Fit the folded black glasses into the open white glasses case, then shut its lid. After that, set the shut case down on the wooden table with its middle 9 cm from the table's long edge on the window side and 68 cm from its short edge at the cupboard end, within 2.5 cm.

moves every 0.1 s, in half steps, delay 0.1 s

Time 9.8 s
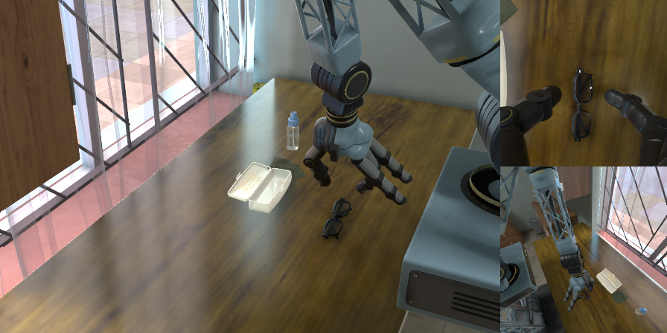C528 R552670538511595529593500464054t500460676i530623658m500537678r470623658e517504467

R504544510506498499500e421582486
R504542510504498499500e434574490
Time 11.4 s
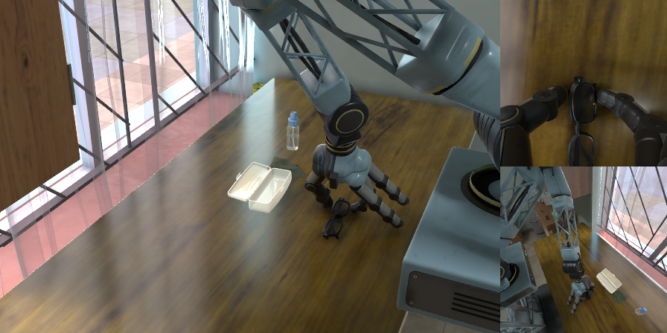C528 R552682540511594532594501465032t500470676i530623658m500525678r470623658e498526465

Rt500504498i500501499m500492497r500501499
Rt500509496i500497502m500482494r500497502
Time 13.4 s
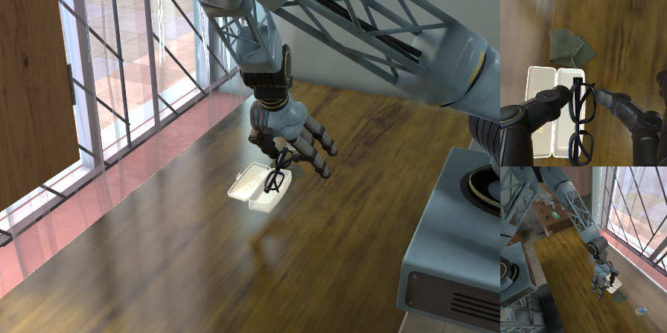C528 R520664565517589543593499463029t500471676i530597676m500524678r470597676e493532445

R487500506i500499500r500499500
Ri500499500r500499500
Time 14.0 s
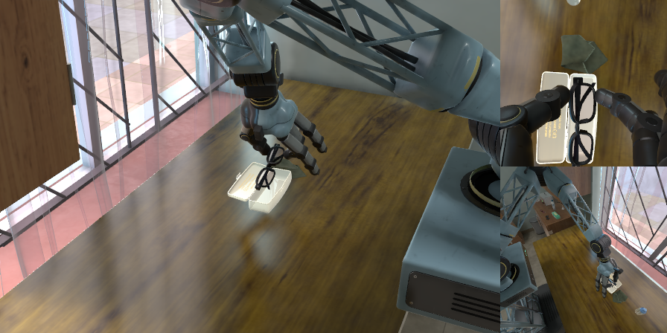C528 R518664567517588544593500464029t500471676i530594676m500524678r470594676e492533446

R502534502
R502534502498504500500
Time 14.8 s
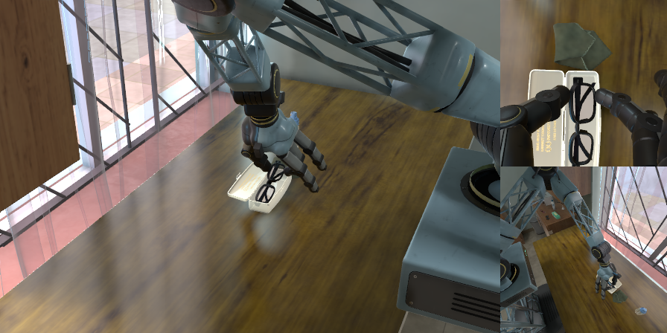C528 R518675567518589542592500461029t500471676i530594676m500524678r470594676e489538452

hold
Rt500503499m500494498
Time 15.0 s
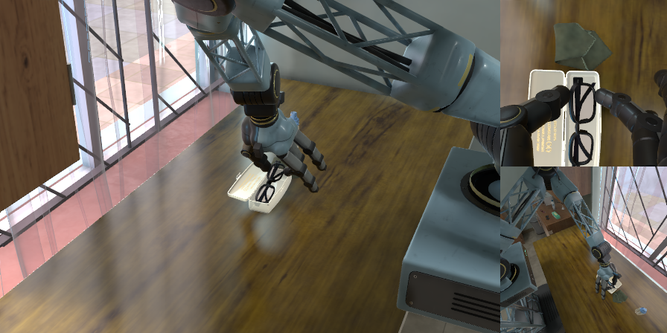C528 R518675567518589542592500461029t500471676i530594676m500524678r470594676e490538452

Rt500499500m500499500
Rm500501500
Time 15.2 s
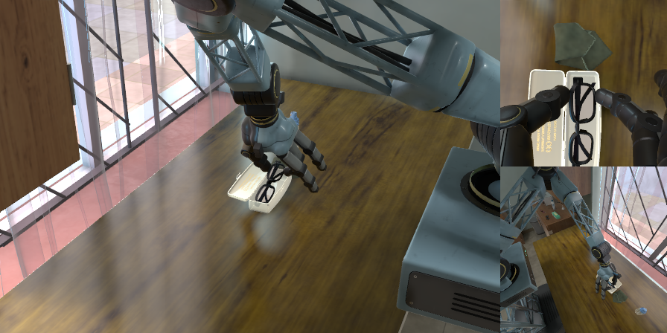C528 R518675567518589542592500461031t500470676i530594676m500524678r470594676e490538452

hold
Rt500499500m500501500
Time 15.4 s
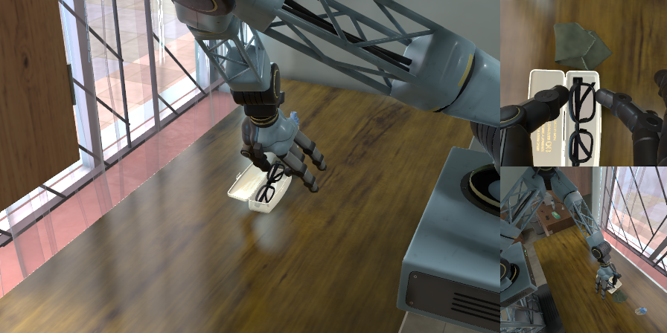C528 R518675567518589542592500461033t500470676i530594676m500526678r470594676e490538452

Rm500501500
Rt500495500i500502499m500505500r500502499
Ri500515492m500506500r500515492
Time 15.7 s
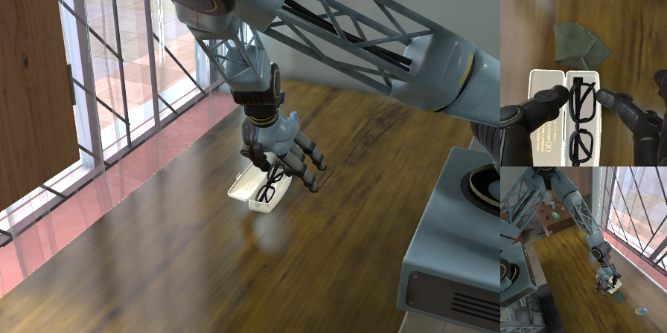C528 R518675567518589542592500461034t500469676i530594676m500526678r470594676e490538452

Rt500497500i500520489r500520489
Rt500499500i500520488r500520488
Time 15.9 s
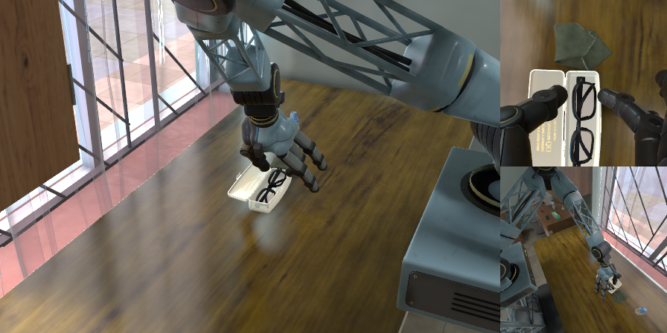C528 R518675567518589542592500461042t500466676i530603672m500530678r470603672e490538452

R500492500496500501500t500501500i500515489r500515489
R500476500488500502500i500510492r500510492
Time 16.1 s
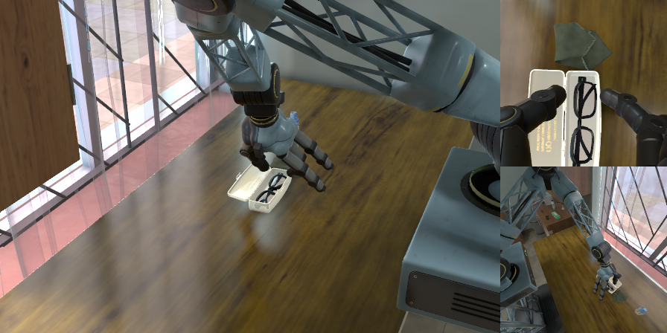C528 R518675567518589541592500461043t500465676i530616664m500532678r470616664e490538452

R494466499478500503500i500506494r500506494
R481468493470500505500i500504497r500504497
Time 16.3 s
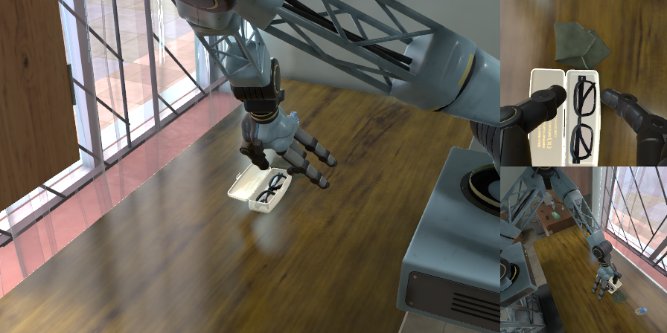C528 R518672567517592536592498461043t500466676i530622659m500532678r470622659e491535454

R470474487466500505500
R463484482467500507500
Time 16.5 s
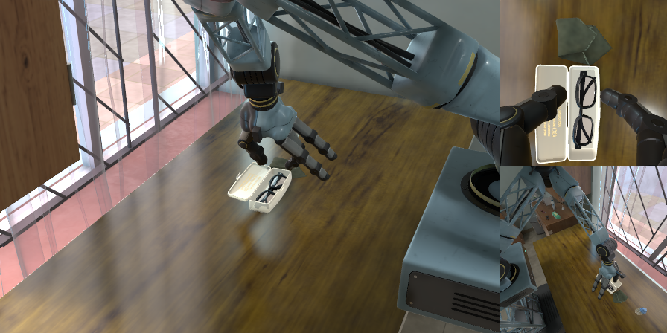C528 R516669565515595526592496461043t500466676i530624657m500532678r470624657e493533457

R467490481471500507500
R473494486476500504500
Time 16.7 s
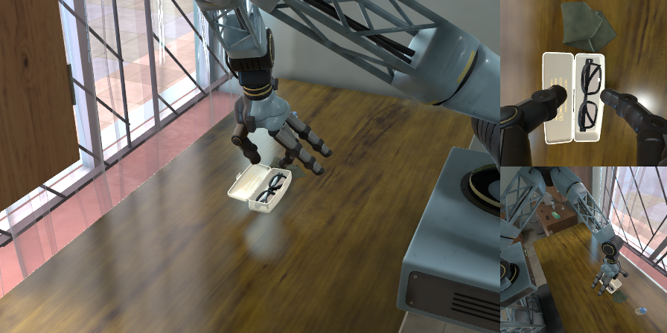C528 R512667563513598514592494462043t500466676i530625657m500532678r470625657e494531460

R482496491484500503500
hold
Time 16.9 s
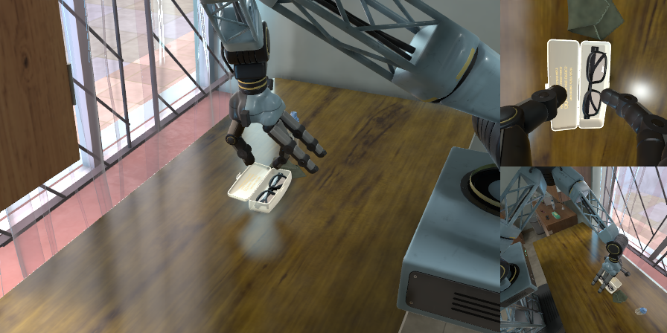C528 R509667562512599507592491463043t500466676i530625657m500532678r470625657e494531463

hold
hold
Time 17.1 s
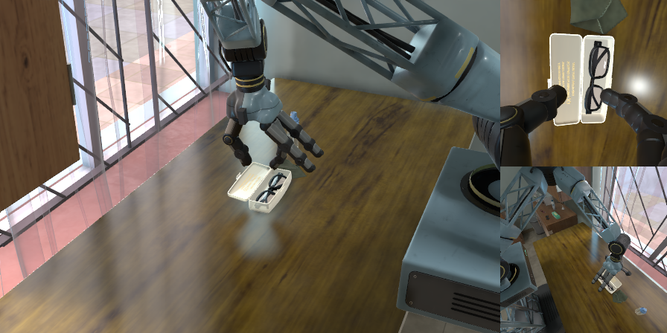C528 R509666561512599505592491463043t500466676i530625657m500532678r470625657e494531463

Rt500499500
Rt500491503i500495504m500508502r500495504
Rt500472506i500485511m500525504r500485511
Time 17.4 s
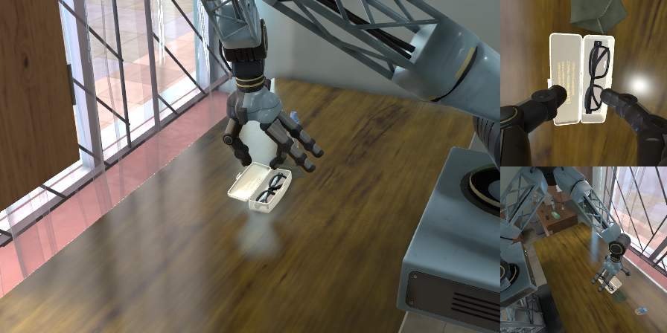C528 R508667561511599505592491463043t500466676i530624657m500532679r470624657e494531463

Rt500454503i500474517m500546502r500474517
Rt500451497i500473516m500546498r500473516
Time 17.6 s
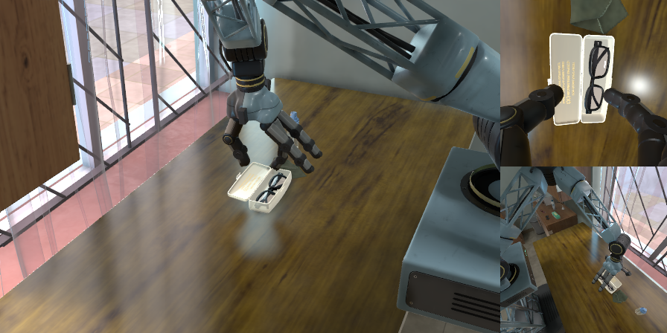C528 R508667561511599505592491463075t500450681i530615665m500549682r470615665e494531463

Rt500468495i500480510m500529496r500480510
Rt500483496i500490505m500516496r500490505
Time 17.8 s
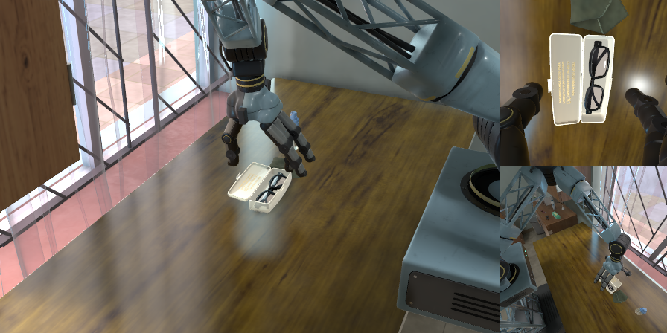C528 R508667561511599505592491463138t500419680i530597675m500580681r470597675e494531463

Rt500490497
Rt500494498
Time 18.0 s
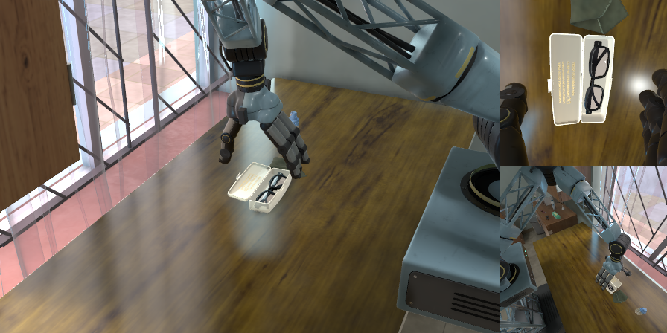C528 R508667561511599505592491463152t500411678i530591678m500588679r470591678e494531463

R500502500t500500499i500498500m500499500r500498500
R500516500t500506500i500494500m500495500r500494500
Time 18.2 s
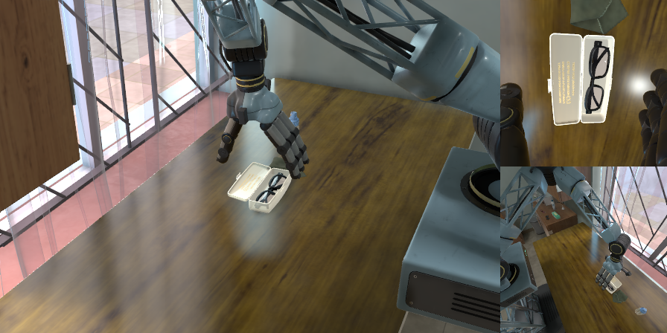C528 R508667561511599505592491463152t500407676i530591678m500590678r470591678e494531463

R500530500t500508500i500492500m500492500r500492500
R500542502t500509499i500490499m500490499r500490499
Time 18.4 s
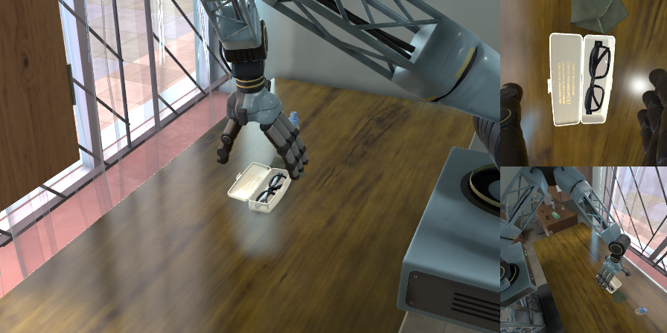C528 R508669561511599505592491463151t500412677i530586679m500586679r470586679e494533465

R500548502t500509499i500490499m500490499r500490499
R500544502t500508499i500496499m500497499r500496499
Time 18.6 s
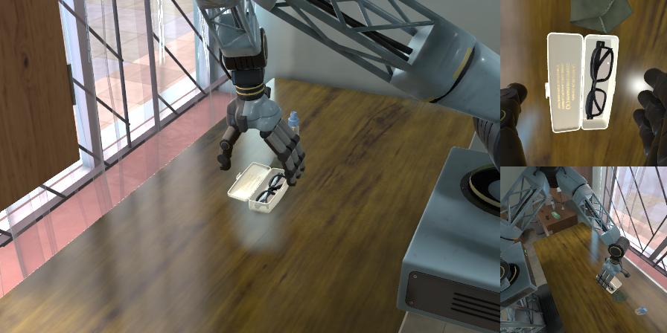C528 R508674561511599505592491463138t500417677i530579678m500579678r470579678e492536467

R500532500i500496500m500497500r500496500
R500516500t500500499m500498500
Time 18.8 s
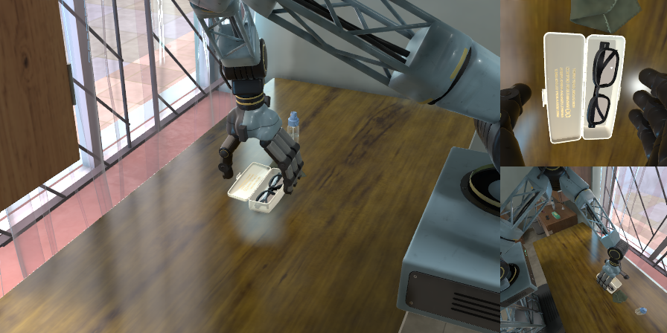C528 R508678562512599505592491463131t500422676i530576678m500576678r470576678e491538468

Rt500500499
Rt500499500i500498500r500498500
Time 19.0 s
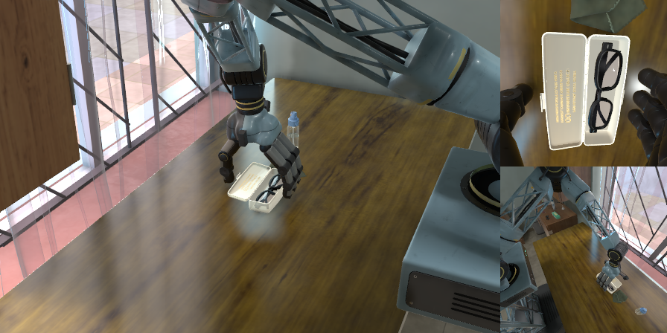C528 R508680562511599505592491463129t500422676i530574678m500575678r470574678e491538469

Rt500505502i500496501m500496501r500496501
Rt500503500i500498500m500498500r500498500
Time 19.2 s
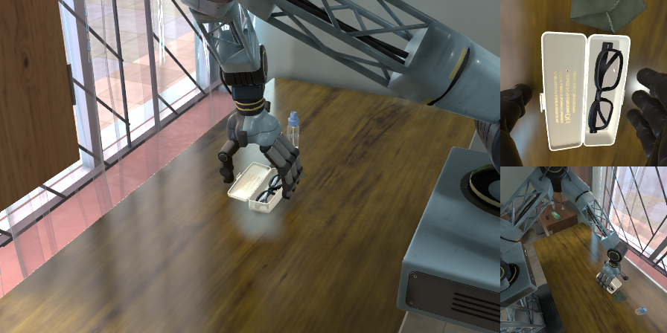C528 R508680562511599505592491463127t500423676i530573678m500573678r470573678e491538469

R498500500498500498500t500506500i500496500m500495500r500496500
R496500501t500507500i500493500m500493500r500493500
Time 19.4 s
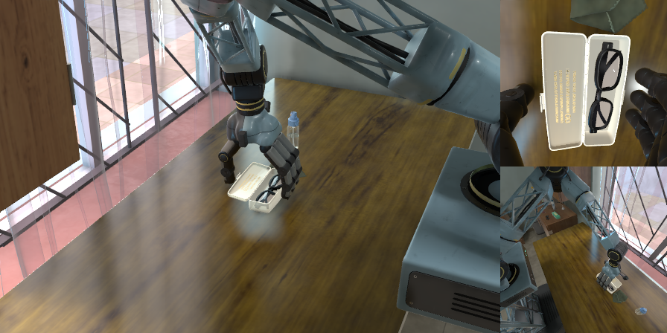C528 R508680561512599505592491463122t500426676i530571678m500571678r470571678e491538469

R498498500500500500500t500509500i500491500m500490500r500491500
R504494497503500504500t500509500i500489500m500489500r500489500
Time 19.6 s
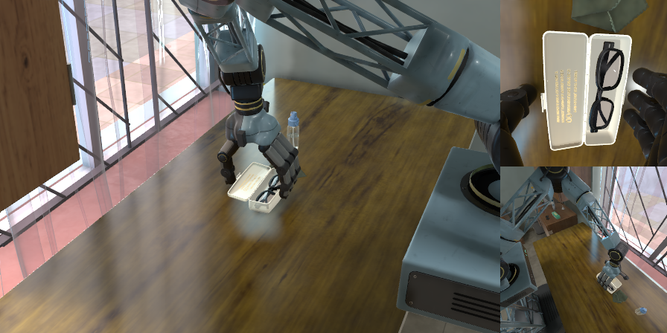C528 R508680562512599504592491463112t500431676i530565678m500565678r470565678e491538469

R504494497503500506500t500508500i500489500m500489500r500489500
R504496499503498508500t500507500i500495500m500495500r500495500
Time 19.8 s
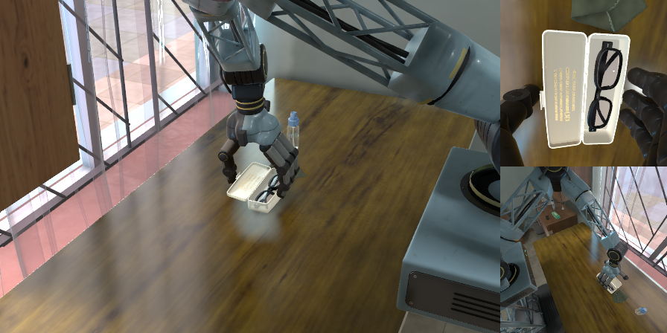C528 R508679561510599506592493463100t500435676i530558678m500558678r470560678e492536469

R504494497505498517500t500494500i500495500m500495500r500501500
R509488494508498527500t500498500i500499500m500499500r500498500e548430533
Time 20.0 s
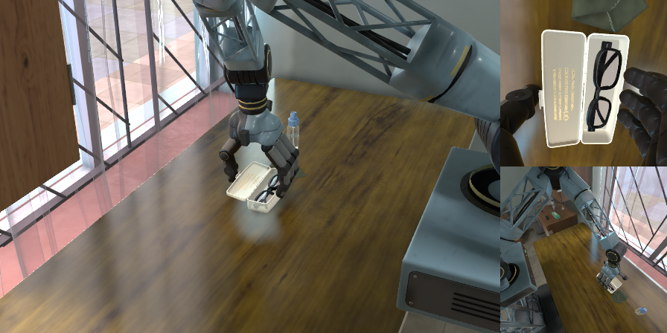C528 R508678561504600507593499463100t500434676i530557678m500557678r470560678e495532471

R515486494511498531500t500501500e561420541
R515488494513498530500t500507500i500497500m500497500r500495500e569424550
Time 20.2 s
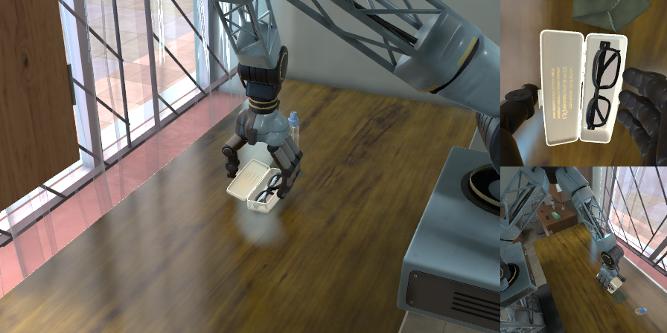C528 R509677560493599512593511464101t500432676i530556678m500556678r470558678e501524475

R517488493511498529500t500505500m500496500r500495500e565438550
R517490491510496527500t500504500i500496500m500496500r500495500e549458541
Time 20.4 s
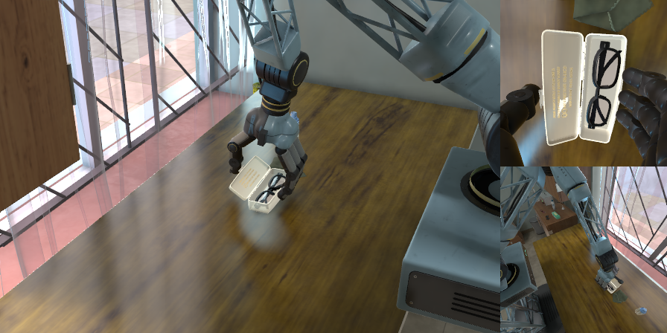C528 R511675560482597516591523466097t500435676i530554678m500555678r470557678e508516480

R513492494510498525500t500504500i500497500m500496500r500495500e529478530
R508496497t500504500i500497500
